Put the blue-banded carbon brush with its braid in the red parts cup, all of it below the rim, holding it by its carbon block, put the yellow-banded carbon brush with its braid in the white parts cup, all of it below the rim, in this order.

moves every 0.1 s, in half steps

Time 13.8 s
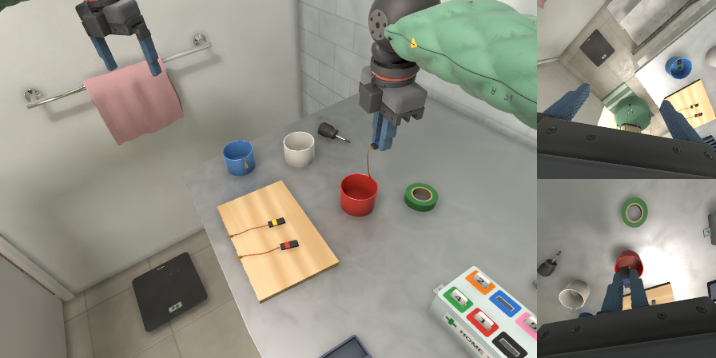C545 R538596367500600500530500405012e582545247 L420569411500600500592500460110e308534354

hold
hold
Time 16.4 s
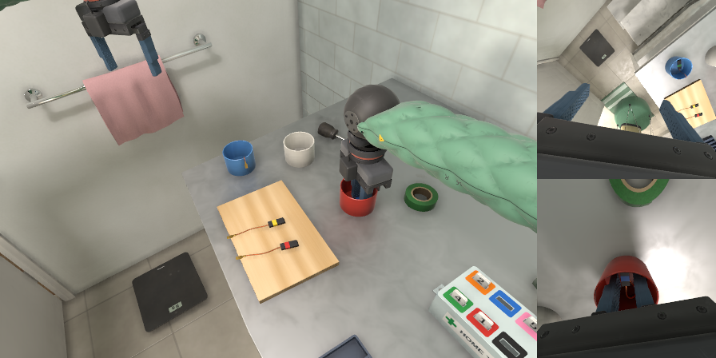C545 R531630365500600500530500405021e583559250 L420569411500600500592500460110e308534354

R499442498
R498426497
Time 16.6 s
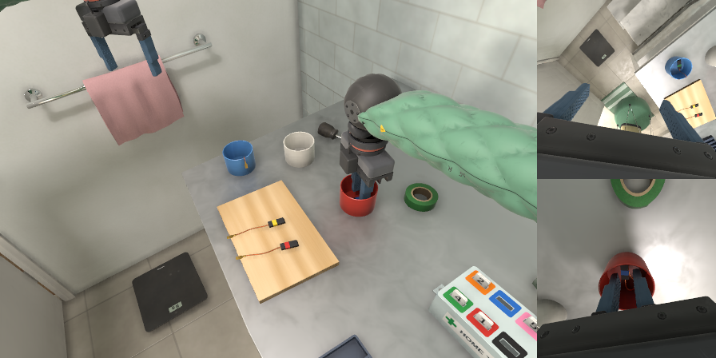C545 R531625365500600500530500405021e583557249 L420569411500600500592500460110e308534354

R487412494e488462508
R469416489500502500505e484458512
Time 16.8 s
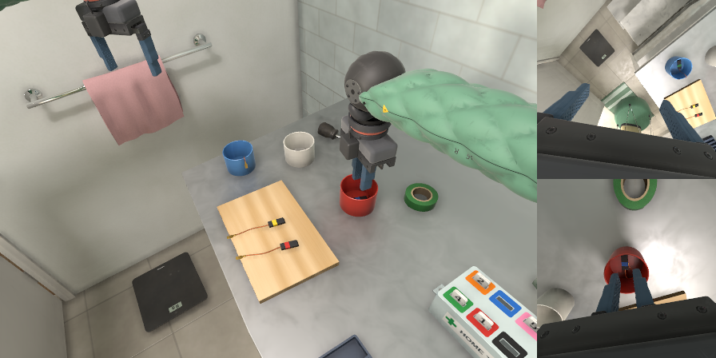C545 R530615364500600500530500405021e583552249 L420569411500600500592500460110e308534354

R439444482
R413476475500502500509
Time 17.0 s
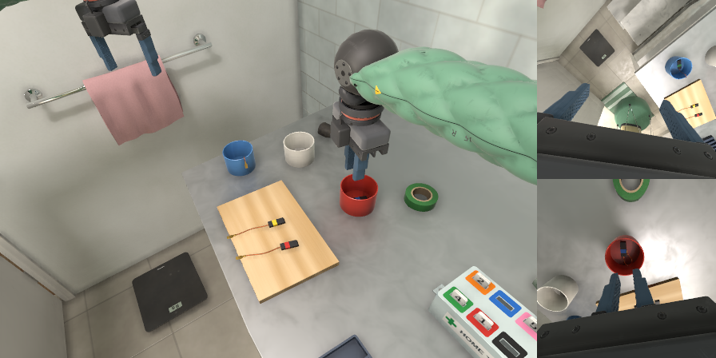C545 R524608363500600500529500404022e581548249 L420569411500600500592500460110e308534354

R402504473
R402516473500502500504
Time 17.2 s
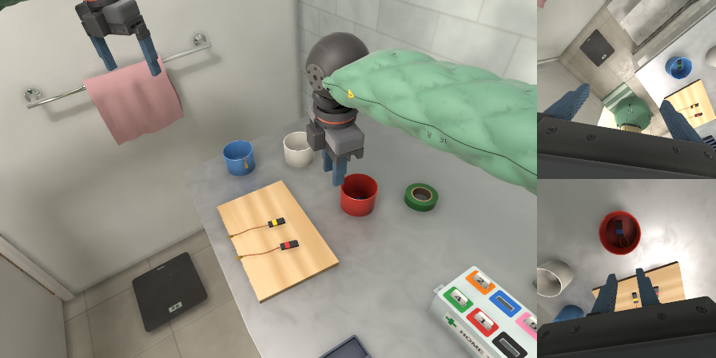C545 R513608360500600501528500404030e580548252 L419569411500600500592500460110e308534354

R403526471498502501500e473500543 L501500497
R408532471498504501500
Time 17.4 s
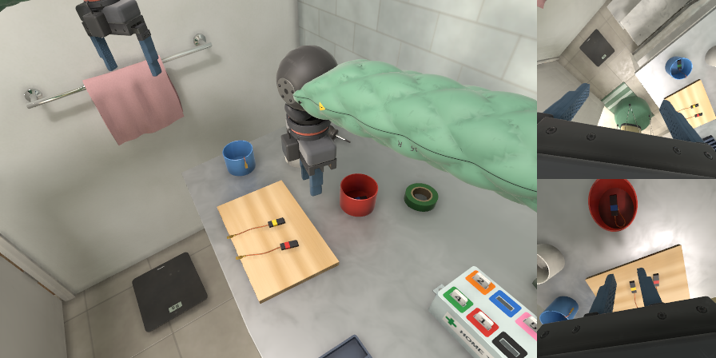C545 R503611358500600500528500404034e578547255 L420569411500600500592500460110e308534354

R420538475
R437540479
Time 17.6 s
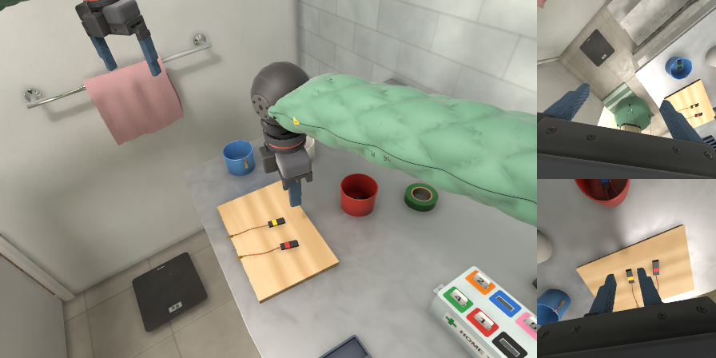C545 R494614355501600500526500404034e576548259 L419569411500600500592500460110e308534354

R454536484
R472528489
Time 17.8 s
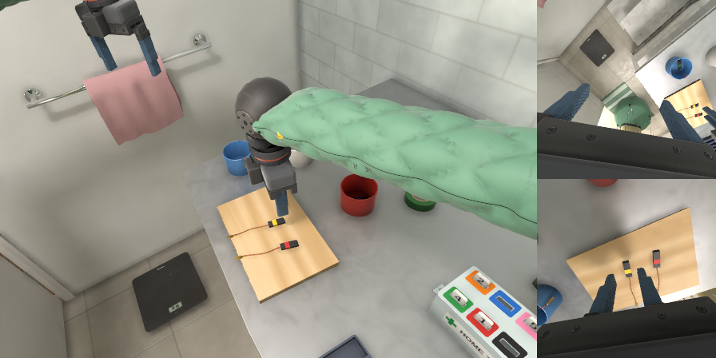C545 R489618354500600500526500404034e574549261 L419569411500600500592500460110e308534354

R487516494 L502500496
hold
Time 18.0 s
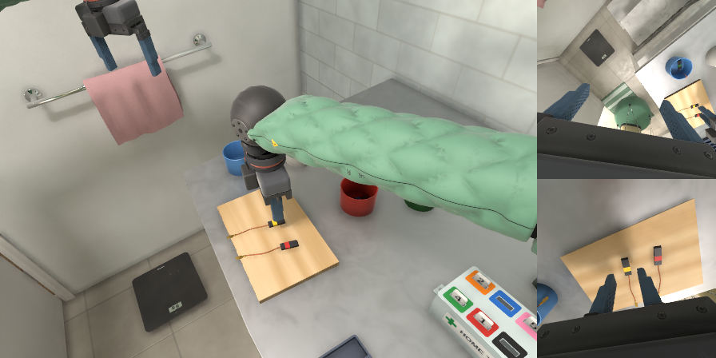C545 R487620353500600500526500404034e574550262 L419569411500600500592500460110e308534354

R501500497
hold
R501502497
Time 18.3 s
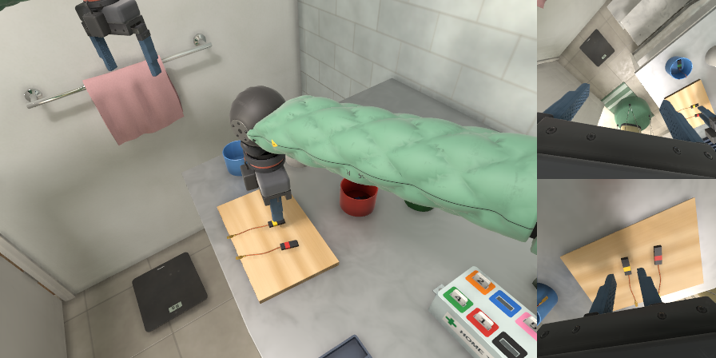C545 R487620353500600500526500404034e574550262 L419569411500600500592500460110e308534354

R501516497
R501532497
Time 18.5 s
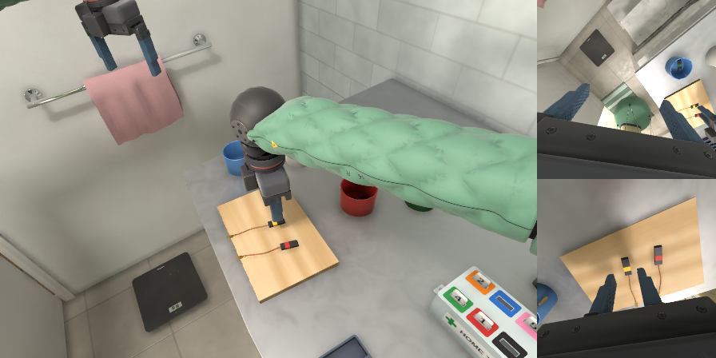C545 R487621353500600500526500404034e574551262 L419569411500600500592500460110e308534354

R502538496
R502536496e496514509 L501500497
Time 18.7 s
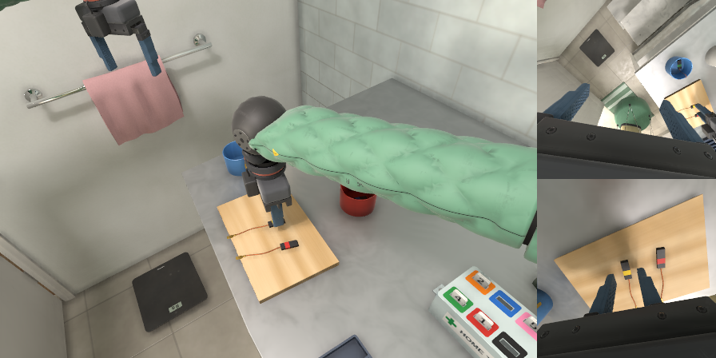C545 R487625353500600500526499404034e574553263 L419569411500600500592500460110e308534354

R501532497
R501522497
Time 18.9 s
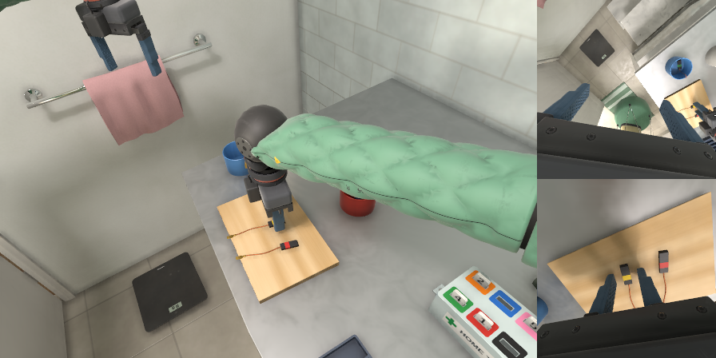C545 R487629353500600500526500404034e574554263 L419569411500600500592500460110e308534354

R501512497
R501504497
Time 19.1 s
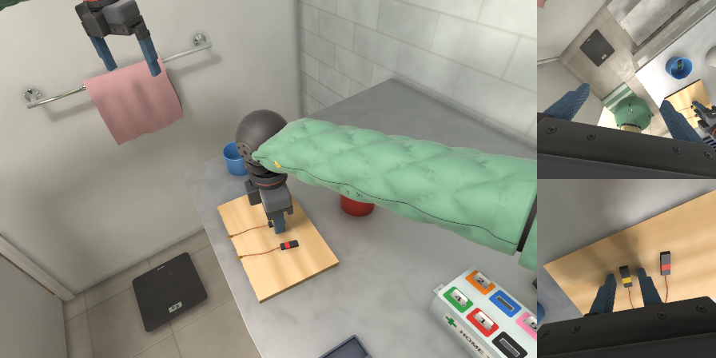C545 R487630353500600500526500404034e574554263 L419569411500600500592500460110e308534354

R501502497502500499466
hold
